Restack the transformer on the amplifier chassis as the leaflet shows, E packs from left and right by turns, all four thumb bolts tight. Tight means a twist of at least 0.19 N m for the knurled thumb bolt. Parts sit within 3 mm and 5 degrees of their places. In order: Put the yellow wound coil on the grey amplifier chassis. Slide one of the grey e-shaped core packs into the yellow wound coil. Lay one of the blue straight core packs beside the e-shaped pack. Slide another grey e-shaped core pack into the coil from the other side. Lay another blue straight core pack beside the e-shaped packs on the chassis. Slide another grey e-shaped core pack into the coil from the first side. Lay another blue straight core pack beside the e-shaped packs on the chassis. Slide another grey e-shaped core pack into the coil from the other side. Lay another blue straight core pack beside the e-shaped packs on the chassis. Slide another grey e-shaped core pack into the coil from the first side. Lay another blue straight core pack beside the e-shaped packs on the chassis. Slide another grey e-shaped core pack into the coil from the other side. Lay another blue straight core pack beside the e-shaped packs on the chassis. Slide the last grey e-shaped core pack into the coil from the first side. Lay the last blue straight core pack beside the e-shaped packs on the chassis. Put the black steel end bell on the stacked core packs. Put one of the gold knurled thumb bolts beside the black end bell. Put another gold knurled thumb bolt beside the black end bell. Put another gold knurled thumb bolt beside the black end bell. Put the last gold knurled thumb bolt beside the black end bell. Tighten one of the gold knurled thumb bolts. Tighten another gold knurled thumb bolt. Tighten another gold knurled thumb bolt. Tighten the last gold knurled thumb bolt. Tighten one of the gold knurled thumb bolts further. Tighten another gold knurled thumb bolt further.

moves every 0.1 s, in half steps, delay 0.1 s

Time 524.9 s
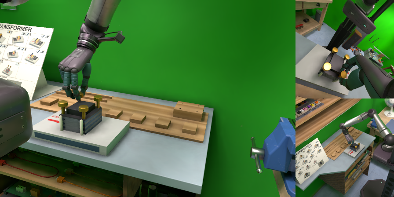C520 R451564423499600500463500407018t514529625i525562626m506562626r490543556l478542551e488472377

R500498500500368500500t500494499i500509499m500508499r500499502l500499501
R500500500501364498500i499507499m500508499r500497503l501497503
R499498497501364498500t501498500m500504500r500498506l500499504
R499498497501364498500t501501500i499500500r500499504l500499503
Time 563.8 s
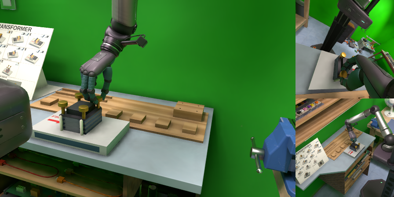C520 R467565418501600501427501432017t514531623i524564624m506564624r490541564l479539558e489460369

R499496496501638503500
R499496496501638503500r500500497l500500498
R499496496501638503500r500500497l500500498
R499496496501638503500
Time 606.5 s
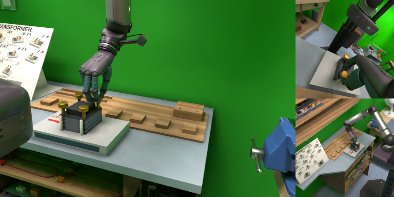C520 R468564418501600499447500415015t508532623i524560624m507565625r490540557l479540552e483459374

R496498499500534500500
R496498499500524500500
R496498499500520500500t515530487r500502499l500501500
R496498499502518501500
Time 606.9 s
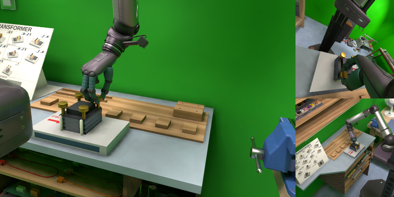C520 R468565418501600499430500429015t510532623i524561624m507565625r490541556l478541551e485458372

R496498499500518500500
R496498499500518500500
R499498497500496500500t515530487i497490497
hold
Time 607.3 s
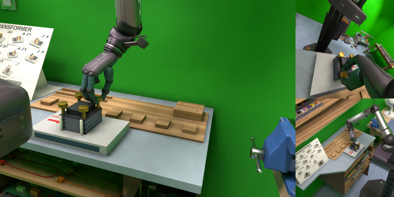C520 R468565418501600499423500436016t510532623i524561624m507565625r490543556l478542551e486458370

hold
Rt515530486i498489496
hold
Rt510519494i499493498m499490496
Rt501503500i499499500m500498500
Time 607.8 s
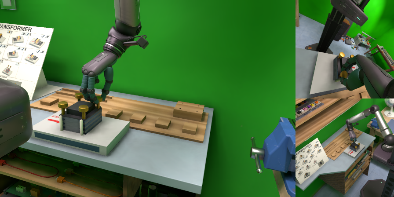C520 R468564418500600500426500433016t512532623i524561624m507565625r490543556l478542551e485458371

Rt499498500i500502500m500502500
Rt500497500i500504500m500504500
R500500500t501492499i500508500m500507499r500499501l500499501
Rt503492500i500509501m500507500r500497503l500500503
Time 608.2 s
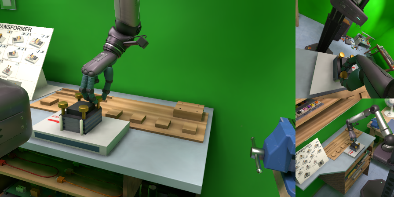C520 R467564418500600500426500433023t511528624i524564624m507567625r490543556l478542551e486458371

Rt503494501i500505501m500502501r500498506l500499504
Rt503498501l501497504
Rt502501500r500500503l501498505
Rt501501500r500500502
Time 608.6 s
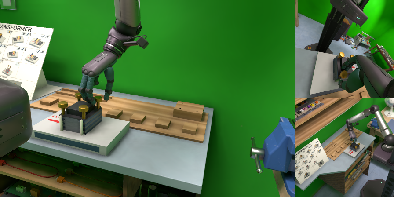C520 R467565418500600500426500433034t514522624i524571625m507571626r490540561l478539556e486458371

Rr500500502
Rr500500502l500500502
Rr500500502
Rr500500502
R499490497r500500502
R499468497
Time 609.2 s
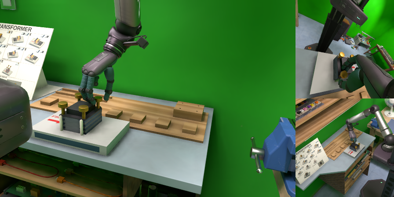C520 R468564418500600500426500433033t515522624i524571625m507571626r490540565l478539560e486458371

R495454484500484500500
R484462453500448500500
R472480425500414500500
R466492413500398500500
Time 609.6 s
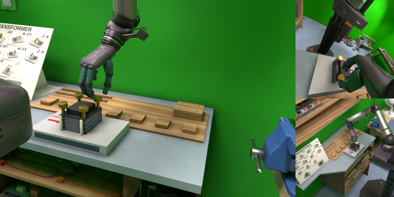C520 R467559415500600500433500425033t515522624i524571625m507571626r490540566l478539560e484453369

R470500418500404500500
R479508438500428500500
R488518460498454499500
R494526481
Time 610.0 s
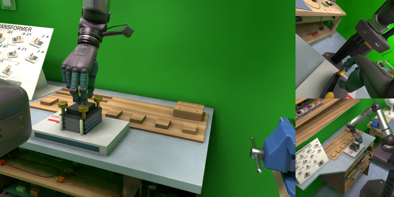C520 R461558401500600501484501401033t515522624i524571625m507571626r490540566l478539560e478447367

R497528491
R499524497
R501516498
R501508498
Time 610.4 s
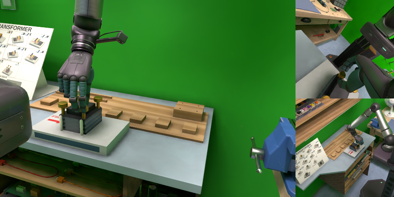C520 R460563399501600500494500400033t515522624i524571625m507571626r490540566l478539560e478448369

hold
hold
Rt500504500i500496500m500496500
Rt500512500i500488500m500487500
R501500498t500512500i500488500m500487500
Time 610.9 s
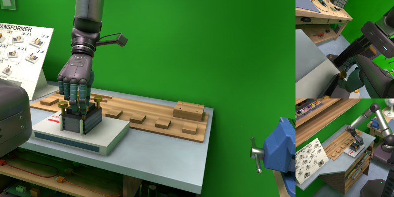C520 R461564399501600500494500400032t515523624i524570625m507570626r490540566l478539560e478449370

Rt500510500i500494500m500494500
Rt501504499i499497499m499497498
Rt502517494i498492497m499491495r500500498l501500498
Rt503528488i497486494m499486492r500500497
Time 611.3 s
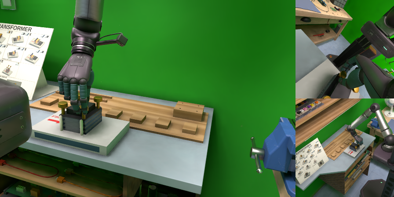C520 R461564399501600500494500400019t515529625i524563626m506563626r490540566l478539560e478449370

R501500498502506501500t504532486i497483493m499484492l501500497
R501498498501516503500t504533485i497482493m499482492r500500497
R501498496501530503500r500500497l501500497
R501498496499540502500
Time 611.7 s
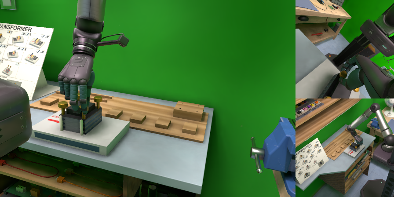C520 R461564399500600500488500401016t515531624i524562625m506562626r490540562l479539557e479449370

R501498498500546500500r500500497l500500498
R501498498500548500500t505533486l500500498
R501498498500548500500
R501498498500548500500r500501498l500501498
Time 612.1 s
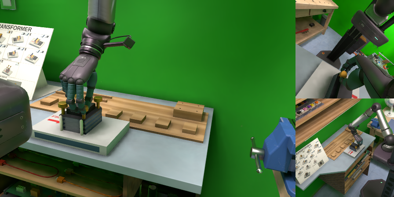C520 R461564399500600500461500408016t514531624i524561625m506562626r490540559l479539554e482450367

R499498497502548501500
R499498497502550501500
R499498497502550501500m499482491r499501499l500501499
R499498497500548500500
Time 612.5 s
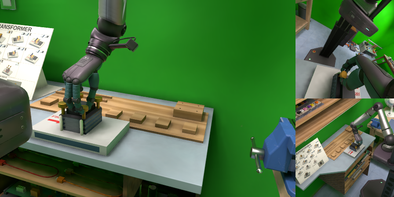C520 R461564399500600500435500424016t512531624i524561625m506562626r490541558l479540552e485449363

R501498498500540500500
R500498500500530500500t509533486i497484494r500501499l500501499
R499498497500520500500
R499498497500516500500
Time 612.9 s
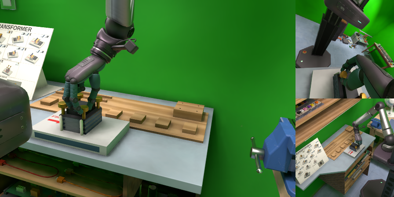C520 R461564399500600500420500441015t510531624i524561625m505562626r490542557l478542551e487448360

R499498497500516500500
R501498498500518500500
R499498497502526501500t512532486r500501499
R499498497502536501500
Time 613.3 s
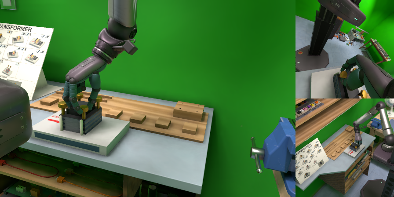C520 R461564399499600500414499449015t510531624i524560625m505562626r490542556l478542551e488448358

R501498498500536500500
R501498498500530500500
R501498498500522500500
R501498498501518498500t513532486
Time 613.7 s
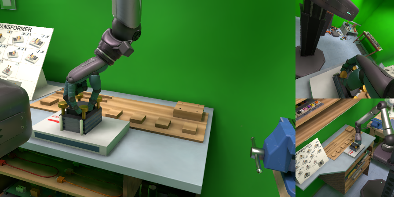C520 R461564399499600500406499467015t510531624i524560625m505562626r490543556l478542551e489447355

R499498497501516498500
R499498497500516500500
R501498498502518501500t514532486i496483493
R501498498502518501500
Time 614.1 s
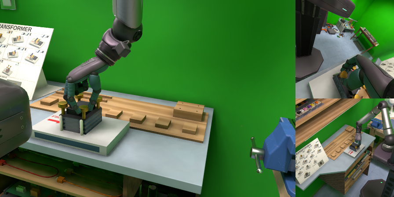C520 R461564399500600500403500476015t510531624i524560625m505562626r490543556l478542551e489446353

R501498498500518500500
R501498498500518500500
R501498498500518500500t515533485
R501498498501518498500
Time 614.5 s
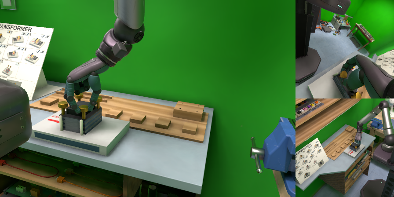C520 R461564399499600500401499486015t510531624i523560625m505562626r490543556l478542551e490445351

R501498498501518498500
R501498498500518500500
R501498498500518500500t516533485
R501498498500518500500
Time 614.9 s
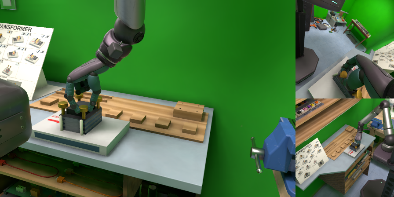C520 R461564399500600500400500496015t511531624i523561625m505562626r490543556l478542551e490444349

R501498498502518501500
R501498498500498500500
hold
Rt517533485
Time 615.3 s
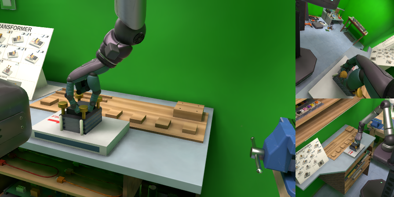C520 R461564399499600500400499500015t511531624i523561625m505562626r490543556l478542551e490444347

hold
hold
Rt512524491i498487495m500487494
Rt504507499i499496499m500496499
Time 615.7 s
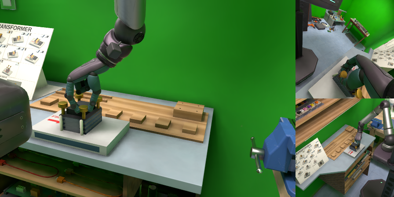C520 R461564399500600500400500498015t512531624i523561625m505561626r490543556l478542551e490444348

Rt500499500i500501500m500501500
Rt500497500i499503500m500503500
R499500497t501495500i500505500m500505500r500500501
R499500497t502491500i500510500m501509499r500499502l500499501
Rt502494500r500498506l501498505
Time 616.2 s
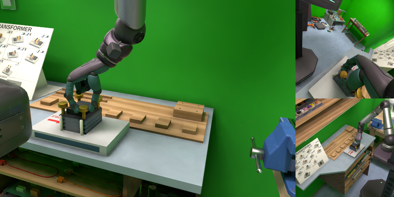C520 R461564399500600500400500499022t512528624i523565626m505565626r490543556l478542551e490444348

Rt502497500i500504500m501504499r500499504l500498504
Rm501500500r500499506l501499506
Rt501501500r500499505
Rr500499505l501499504
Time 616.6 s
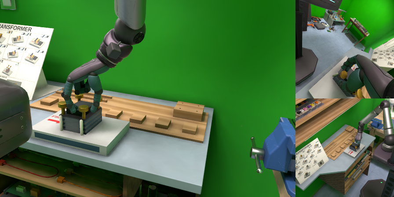C520 R461564398500600500400500499035t514522624i524572626m506572625r490541561l478540556e490444348

Rr500500502l500500502
Rr500500501l500500501
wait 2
R499474497
R497452501500494500500
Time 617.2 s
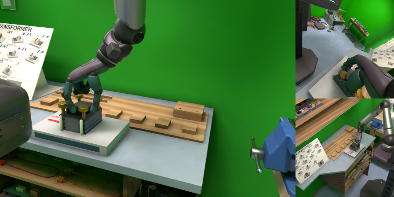C520 R461564399500600500400500499034t515523624i523571626m506571625r490540566l479539559e490444348

R492444516500466500500
R486454535500432500500
R477472556500400500500
R473488567501380498500
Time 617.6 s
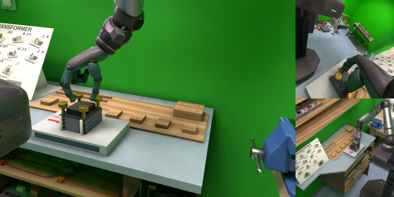C520 R460556401499600500402499481034t515523624i523571626m506571625r490540566l479539559e487441350

R471496573501370498500
R471498573501370498500
R473500567500378500500
R476506557500392500500
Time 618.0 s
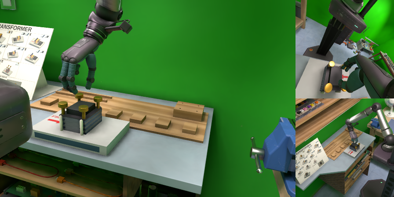C520 R455555414500600500443500418034t515523624i523571626m506571625r490540566l479539559e481451369

R483522539501424498500
R490534522501456498500
R497538508501480498500
R500536500
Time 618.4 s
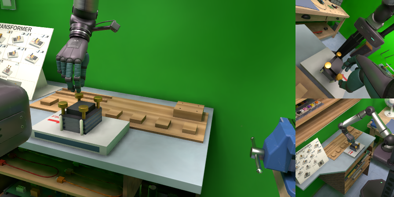C520 R452558422500600500491500400034t515523624i523571626m506571625r490540566l479539559e473458381

R501528498
R501520498
R501510498
hold
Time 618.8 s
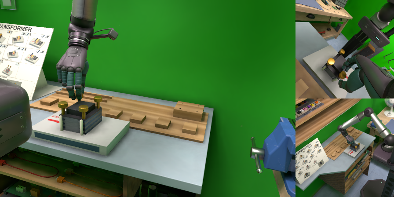C520 R452564423500600500495500400034t515523624i523571626m506571625r490540566l479539559e473461383

hold
hold
Rt500511500i500487500m500488500
hold
Rt500511500i500488499m500488499
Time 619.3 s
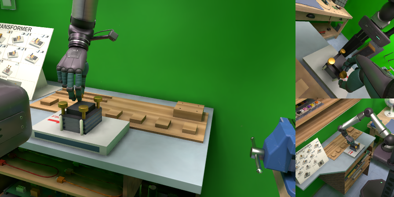C520 R452564423500600500495500400030t515524624i524569626m506569626r490540566l479539559e473461383

Rt500501499i500497499m500499499
Rt502513495i499493497m500494496r500500499l500500499
R501500498t503526490i497487495m499488494r500500497l500500497
Rt504533486i497483493m499484492l501500497
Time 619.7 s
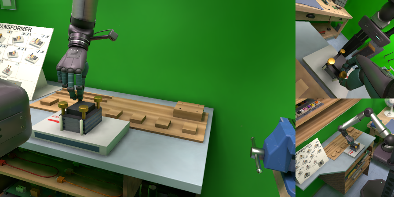C520 R452564423500600500495500400019t515529624i524562626m506563626r490540566l479539559e473461383

Rr500500497
R501498496500506500500t504532486i497482493m499484493r500500497l501501498
R501498496500516500500l501501498
R501498496499528502500r500500497l500500498
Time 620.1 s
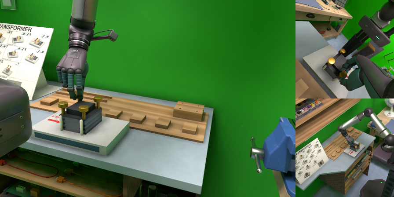C520 R452564423500600500494500400016t515530624i525561625m506562625r490540562l479540556e473462383

R501498496499538502500r500500497l500500498
R501498496500546500500
R501498496500548500500r500501498l500501498
R501498496500548500500
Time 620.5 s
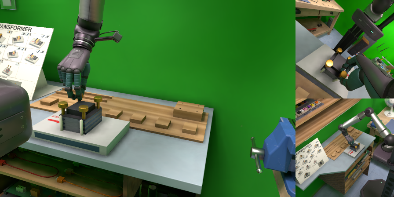C520 R452564423500600500473500404016t514531624i524561625m505561625r490540559l479540553e476462382

R501498496502548501500
R501498496502548501500t506532486r499501499l500501499
R501498496500548500500
R501498498500550500500
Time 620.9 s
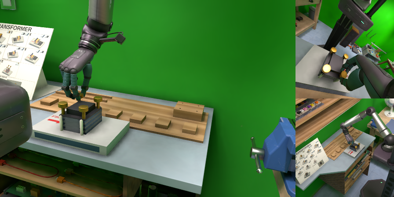C520 R452564423500600500446500416016t513530624i524561625m505562625r490541557l479541552e479461379

R501498498500550500500t507532486r500501499
R501498496502548501500
R501498496500548500500
R501498496500548500500
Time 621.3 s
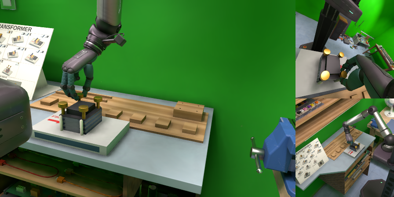C520 R452564423500600500423500436016t513531624i524561625m505562625r490542556l478542551e483459374

R501498498500550500500
R501498496502550501500
R501498496502548501500
R501498498500548500500
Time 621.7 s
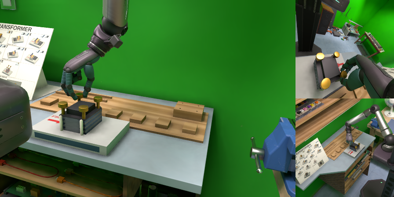C520 R452564423500600500408500462015t512531624i524560625m505562625r490542556l478542551e486457369

R501498498500548500500
R501498498500550500500t510532486r500501499
R501498498502550501500e503478473
R501498498502544501500
